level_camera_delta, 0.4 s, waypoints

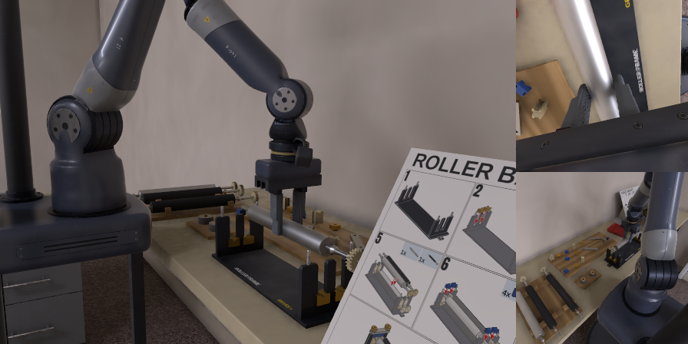R 54 236 802, 0 100 0, -87 0 -49, 32. Base. Camera 337, 0 17 99, 100 0 0

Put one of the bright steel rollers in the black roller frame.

R500509500500500500488 B500500500
